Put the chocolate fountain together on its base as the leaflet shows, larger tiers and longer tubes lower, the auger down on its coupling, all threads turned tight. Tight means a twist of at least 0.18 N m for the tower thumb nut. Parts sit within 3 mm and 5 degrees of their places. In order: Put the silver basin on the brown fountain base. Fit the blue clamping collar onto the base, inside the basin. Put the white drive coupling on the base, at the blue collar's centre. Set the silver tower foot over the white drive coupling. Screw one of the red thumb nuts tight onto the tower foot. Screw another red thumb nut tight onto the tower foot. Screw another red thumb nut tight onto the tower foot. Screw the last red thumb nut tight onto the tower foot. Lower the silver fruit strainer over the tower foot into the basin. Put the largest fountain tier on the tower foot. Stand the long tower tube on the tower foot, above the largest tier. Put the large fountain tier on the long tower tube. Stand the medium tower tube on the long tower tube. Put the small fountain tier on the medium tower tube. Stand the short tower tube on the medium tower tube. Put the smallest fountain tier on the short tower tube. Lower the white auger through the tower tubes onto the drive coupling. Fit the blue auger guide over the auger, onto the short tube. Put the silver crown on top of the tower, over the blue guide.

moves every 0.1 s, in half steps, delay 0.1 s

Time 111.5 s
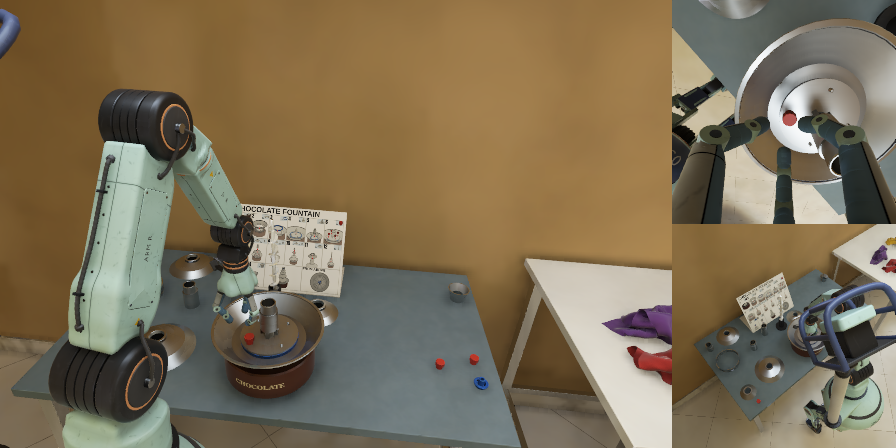C528 R445675453500600501593499537038t500473647i524513647m477513646e431542403

R405516494499468501500
R404530496499470501500
R399538494499472501500
R399538494500472500500
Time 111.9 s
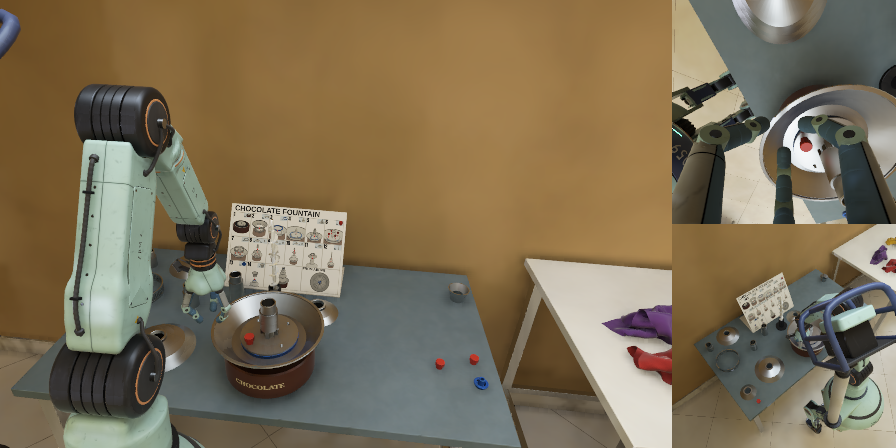C528 R425676452501600500583499556038t500473647i524513647m477513646e424541402

R402538494501472501500
R399538494500472503500
R399538494500472503500
R401538496500472503500
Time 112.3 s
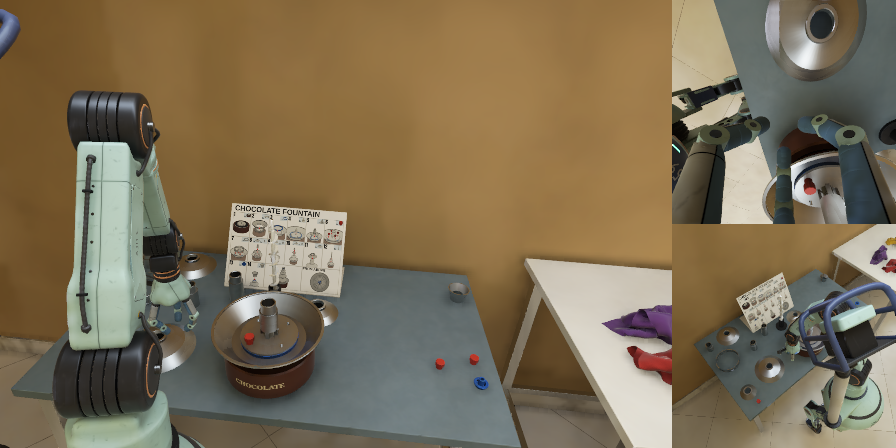C528 R404684450501600500569499572038t500473647i524513647m477513646e415545409

R399538494500472503500
R402538494499472501500
R402538494499472501500
R402538494500472503500
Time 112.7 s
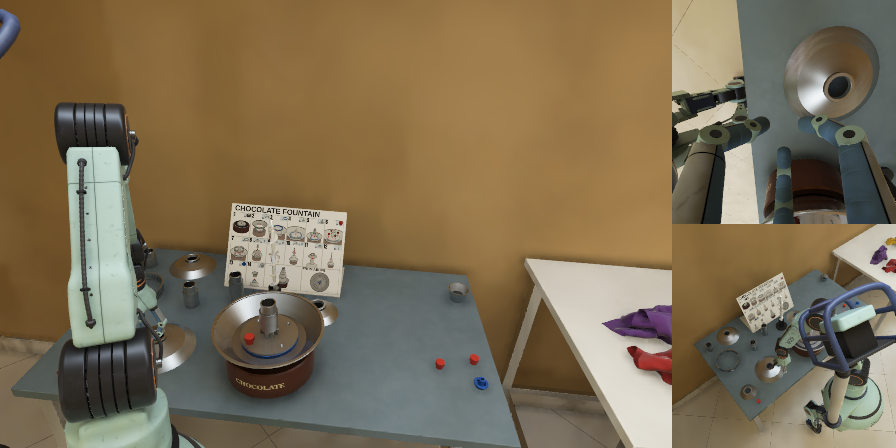C528 R382692449501600500552500585038t500473647i524513647m477513646e403552415

R402536494501474501500
R399538494501472501500
R402538494500472503500
R404536496499474501500
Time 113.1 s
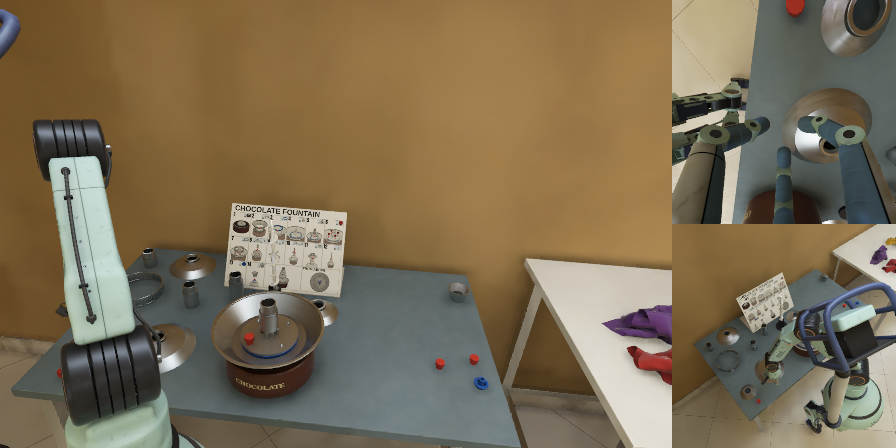C528 R360700448501600500533499594038t500473647i524513647m477513646e388560419

R402536494499472501500
R402536494500472503500
R408534494501474501500
R424530495501478501500
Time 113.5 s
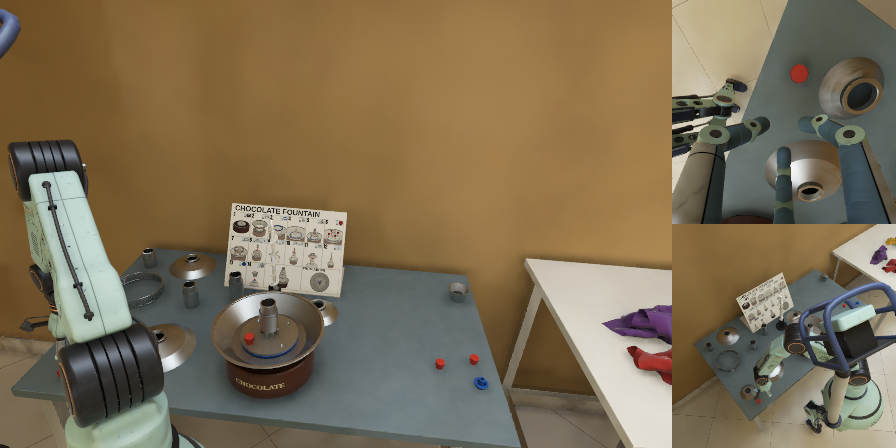C528 R339708446501600499513500599038t500473647i524513647m477513646e375570420

R445522497500484503500
R466512498499490501500
R483506500
hold
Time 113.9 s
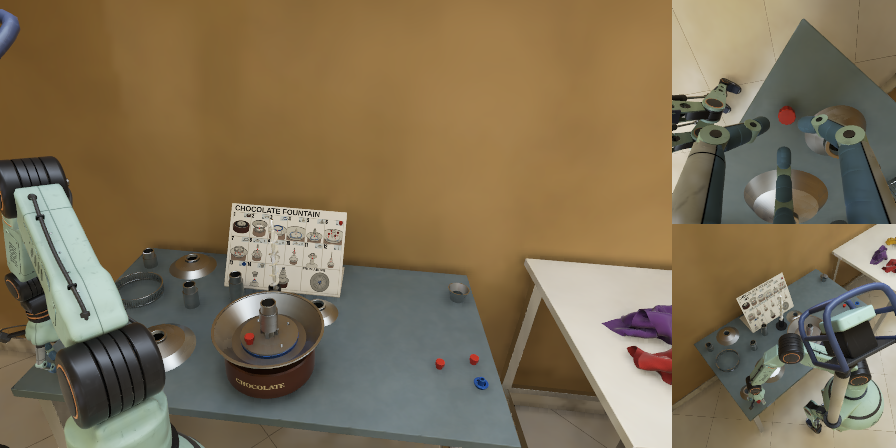C528 R327713445501600499501501600038t500473647i524513647m477513646e367577420

hold
hold
R500508500
R500518500501500501500
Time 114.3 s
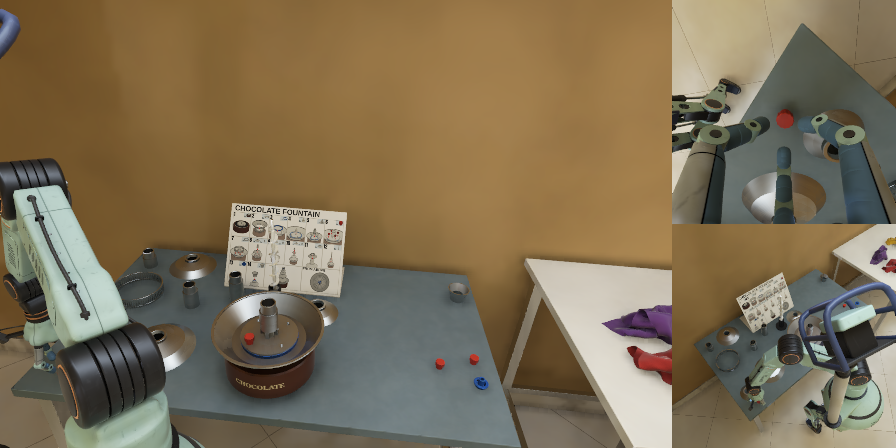C528 R326713445500600499500501600038t500473647i524513647m477513646e366578420

R499534501
R499544501t500505500i496498500m504498500
R499538501
R499524501t500505500i496498500m504498500
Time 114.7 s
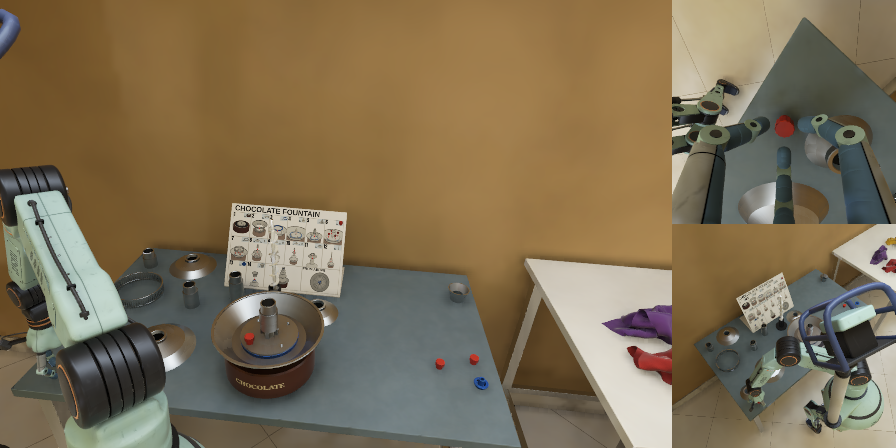C528 R326720446500600500500500600037t500474647i523513647m477513646e364583421

R500512500t500505500i496498500m504498500
Rt500505500i496498500m504498500
Rt500505500i496498500m504497500
Rt500505500i496498500m504497500
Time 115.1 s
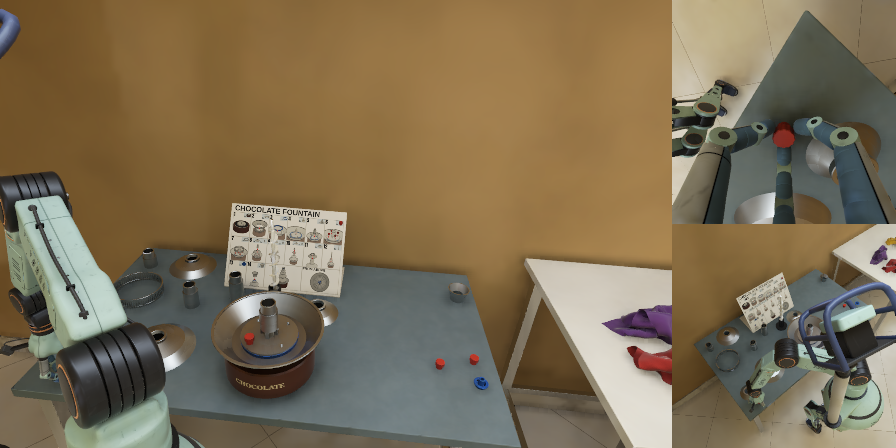C528 R326723446500600500500500600025t500481647i518510647m482511647e363586422

Rt500502499i498499499m502499499
Rt500507496i492495495m509495495
Rt500512493i485491491m516491491
Rt500515492i481489489m519488488
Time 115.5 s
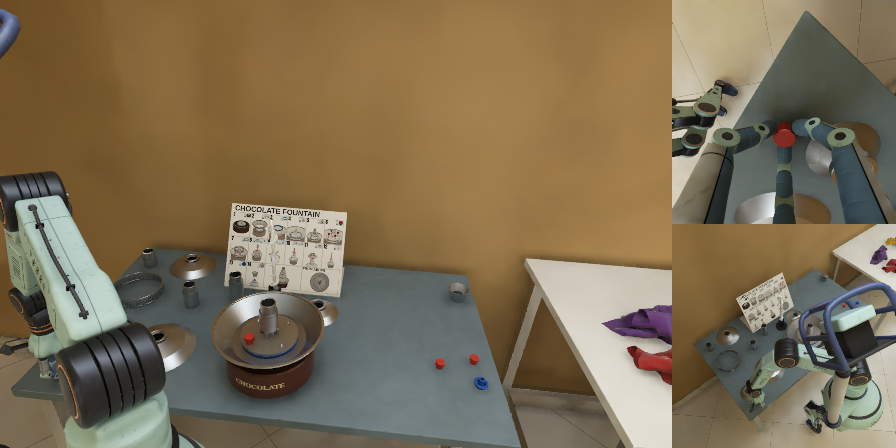C528 R326723446500600500500500600022t500482647i516509646m483510647e363585422

R500498500m518488489
R500486500t500510496i487493494m512492494
R506474500500498500500
R528462500500494500500
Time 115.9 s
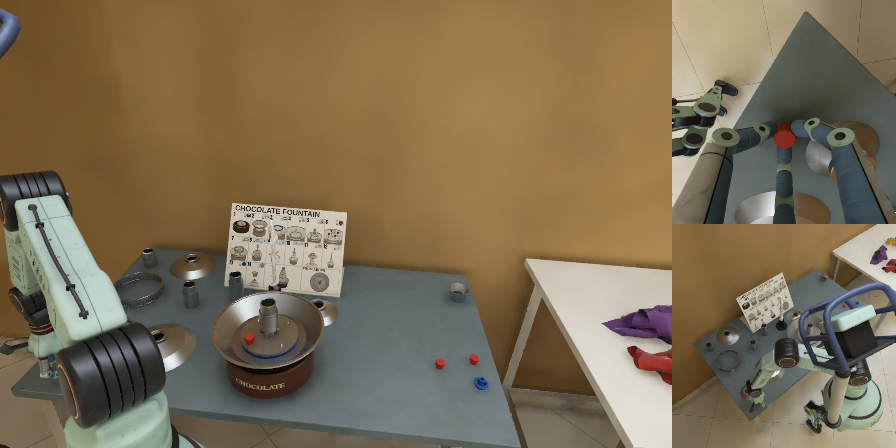C528 R325722446500600500500500600020t500483646i516509646m484510646e364584422

R554452502500488500500m513492493
R579452502500484500500
R592456503500480500500t500511495i486492493m514491493
R598458503500478497500
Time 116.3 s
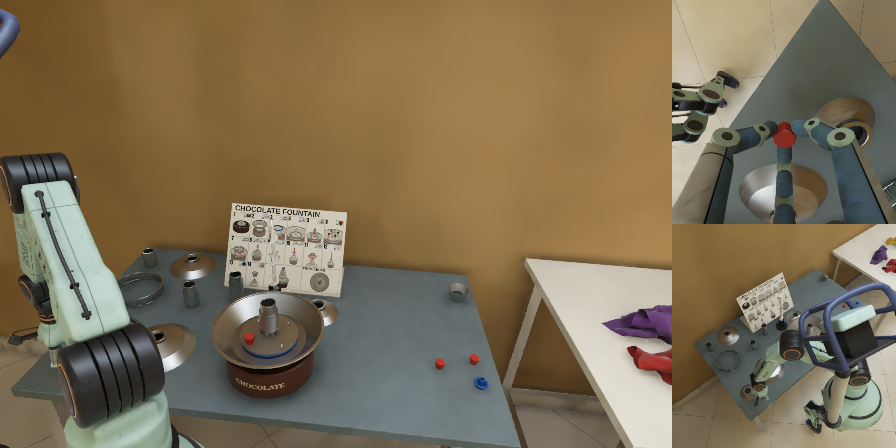C528 R336713446499600500492500600020t500483646i516509646m484510646e372574421

R600458503500478497500t500512494i485491492m515490491
R600460503499480499500t500514493i483490490m517489490
R602458504499480499500i482490490m518489489
R600458503500478497500
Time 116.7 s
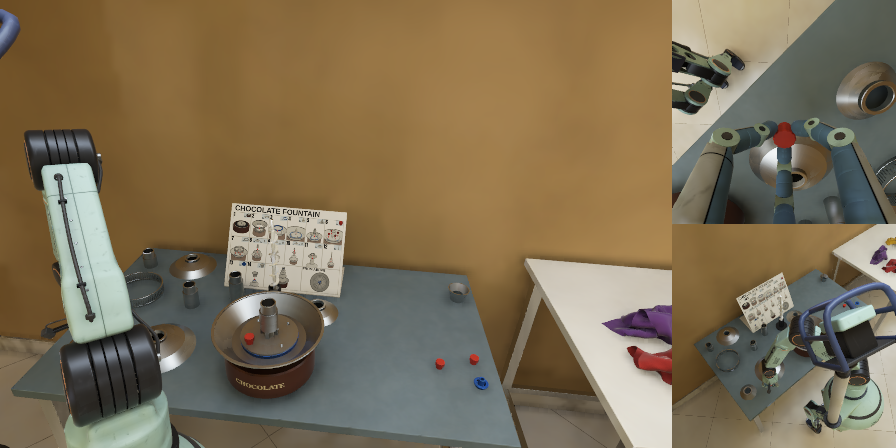C528 R358704447499600500476499597020t500483646i516509646m484510646e386563420

R598458503500478497500
R599458504499478499500
R599458504499480499500
R602458504501480499500
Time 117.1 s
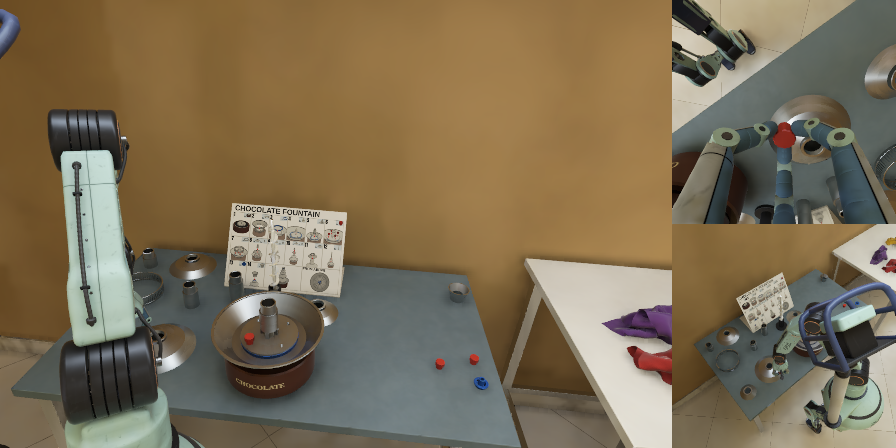C528 R379694448499600500461500592020t500483646i516509646m484510646e401553417

R598458503501480499500
R598458503500478497500
R602458504499478496500
R602458504499480499500
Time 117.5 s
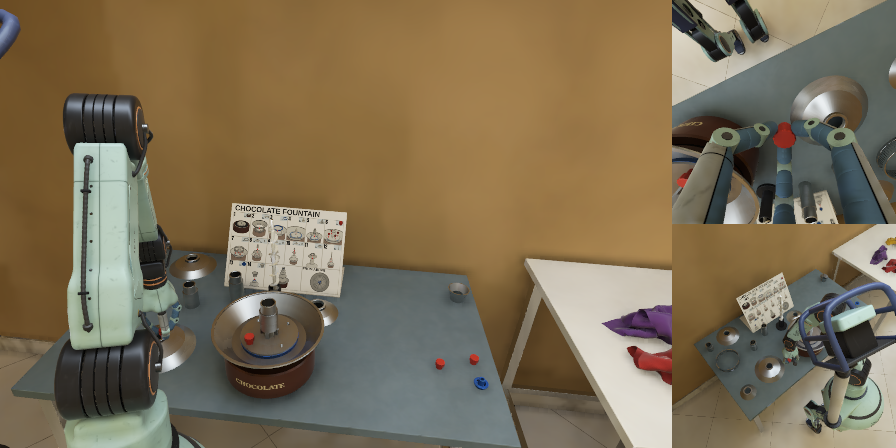C528 R401685448499600501447499585020t500483646i516509646m484510646e414545409

R600458503499480499500
R600458503500478497500
R602458504500478497500
R599458504500480497500
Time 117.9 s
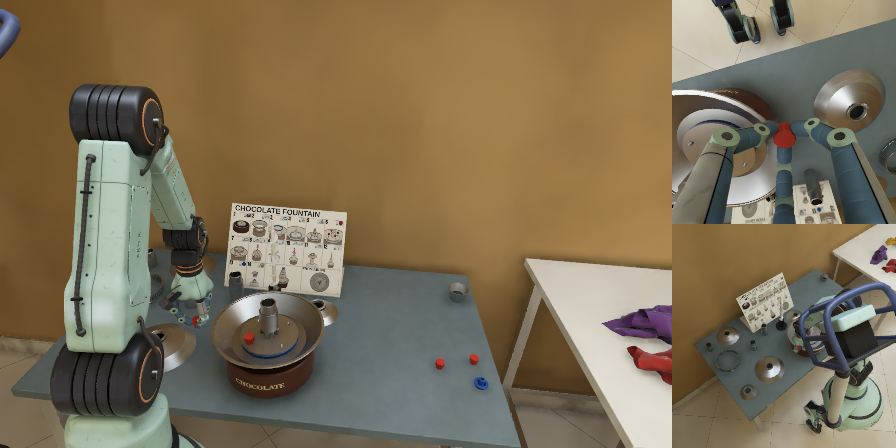C528 R423676449499600501434499575020t500483646i516509646m484510646e423541401

R599458504500478497500
R601458506500478497500
R601458506499480496500
R602460504497480497500
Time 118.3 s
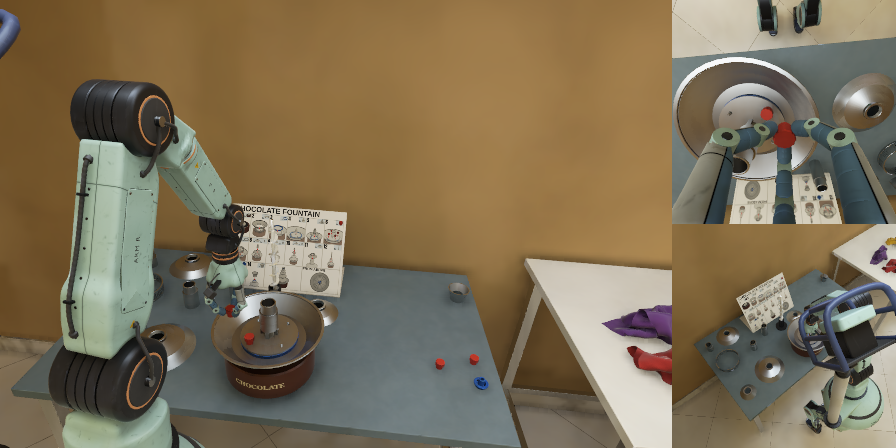C528 R444667450499600501422498563020t500483646i516509646m484510646e429538395

R599466504499478499500
R593496504499480499500
R582534504500482497500
R551572505
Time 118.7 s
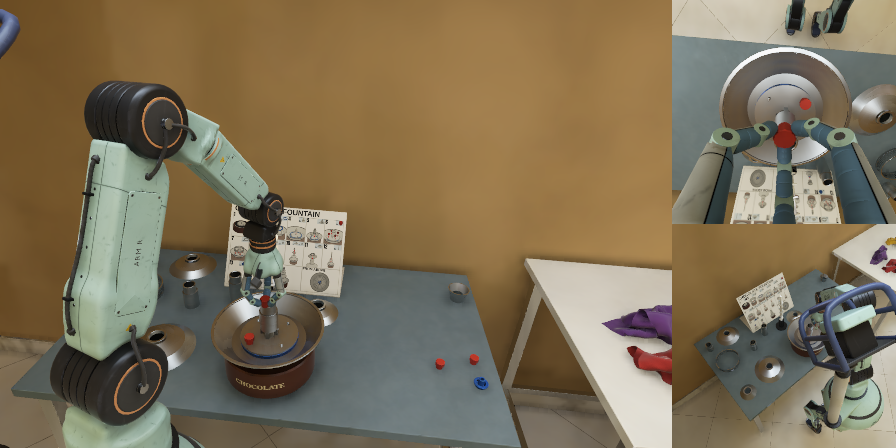C528 R465661451499600500414499550020t500483646i516509646m484510646e434539395

R518594504
R501598501
R499588501
R499566501
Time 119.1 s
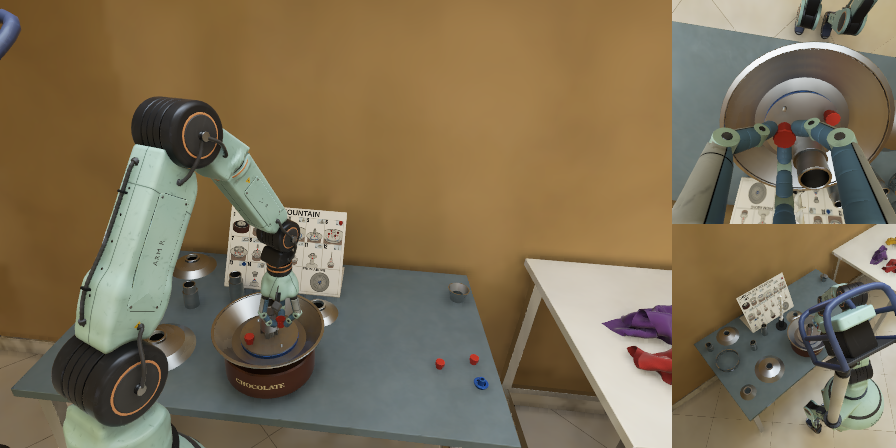C528 R472679451500600500411500546020t500483646i516509646m484510646e443547407

R499540501500500500500
R500518500
Rm517488490
hold
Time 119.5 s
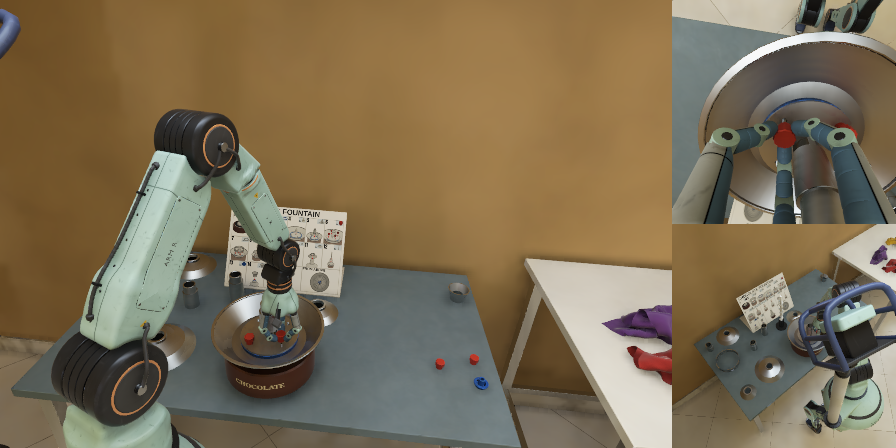C528 R472689451500600500411500546020t500483646i516509646m484510646e446552413

hold
R500502500
R499506501
R500508503
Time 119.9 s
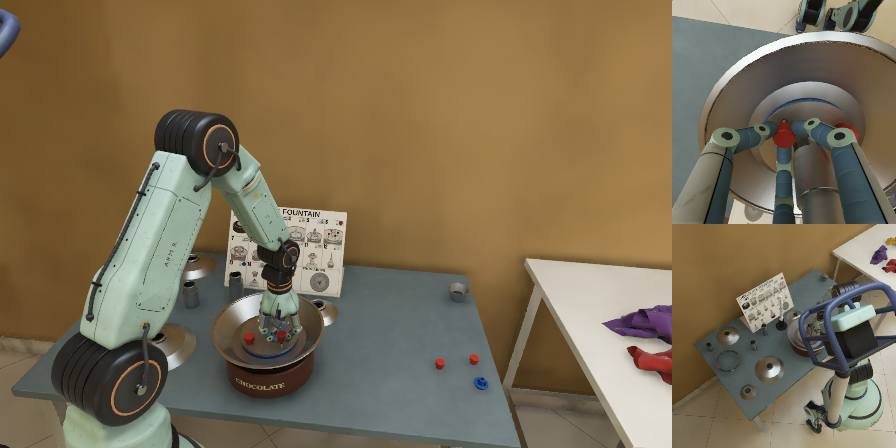C528 R472689451500600500411500546020t500483646i516509646m484509646e447552413

R501510501
R500510500
R500510500
R500510500
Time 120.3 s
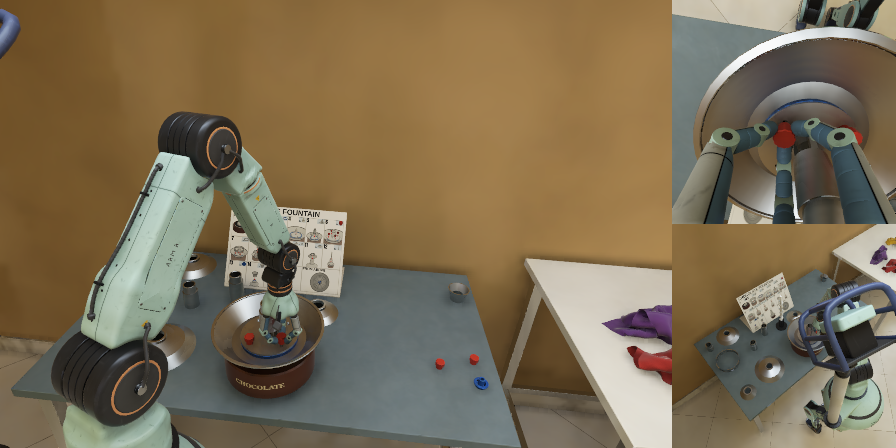C528 R472691452500600500411500546020t500483646i516509646m484509646e447553415

R500510500
R500508500
R500508500
R500510500
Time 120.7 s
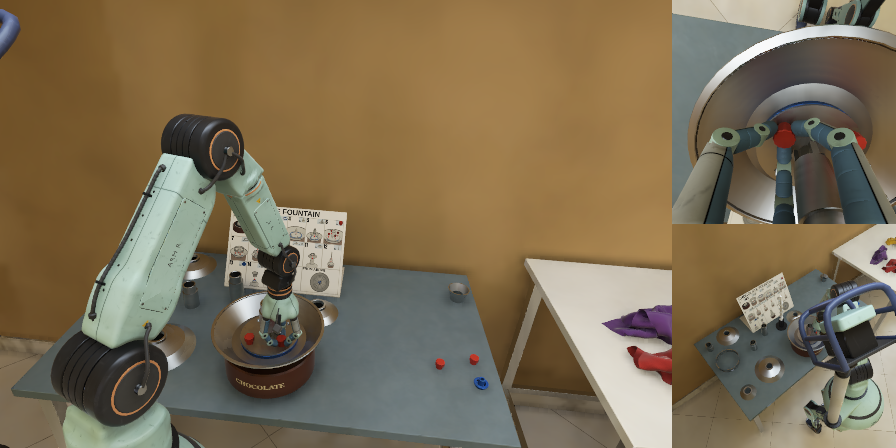C528 R472693451500600500411500546020t500483646i516509646m484509646e448554416

R500500500
hold
hold
hold
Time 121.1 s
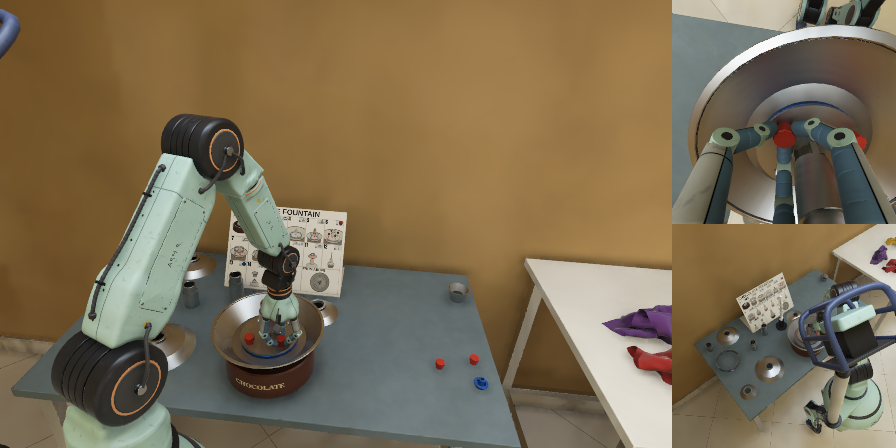C528 R472693451500600500411500546019t500483646i516509646m484509646e448554416

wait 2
Rt500515492m518488489
R501502501500508500500i481490489
R499502501500546500500m519488489
R499502501500586500500
R500502500501604501500
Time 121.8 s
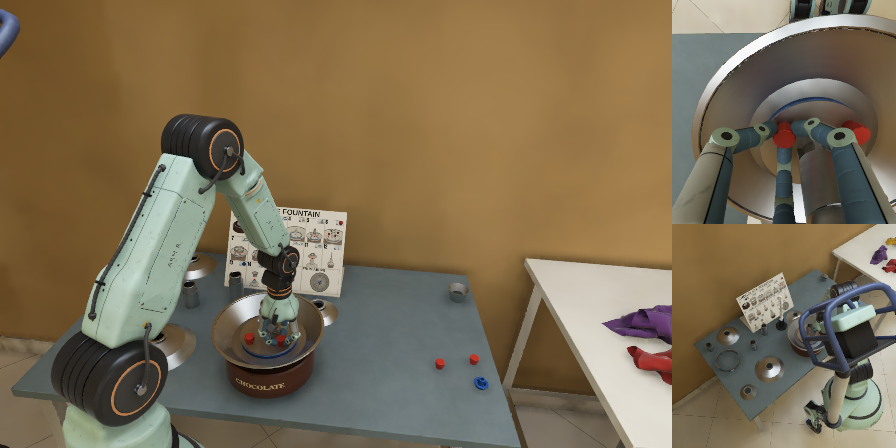C528 R472693451500600500425500566019t500483646i516508646m484509646e448554416

R500502500501600501500t500512494i485492492m514491492
R499500501500562500500t500504499i495497498m505497498
R500500503500512500500t500499500i501500500m499500500
R500502503500458500500t500497500i503502500m497501500
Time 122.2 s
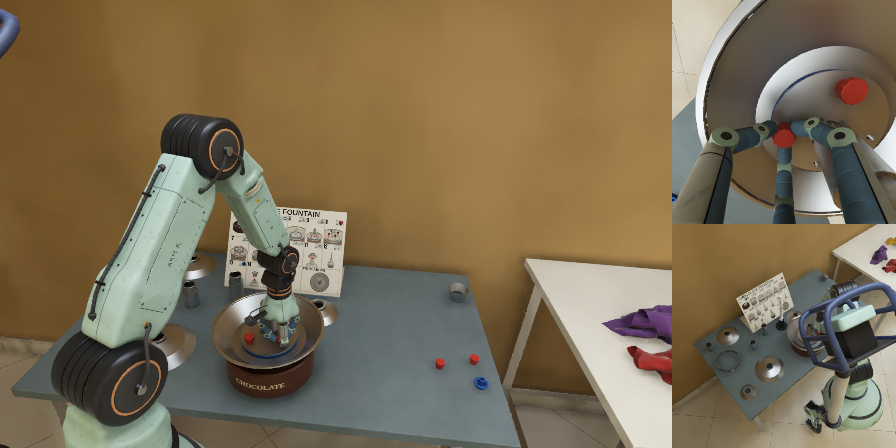C528 R472693451500600500471500596021t500482647i516508646m484510646e448554416

R500502503500416500500m497502500
R500502503500396500500
R500500500499400499500i497499500m504498500
R500500500499436499500m504498500
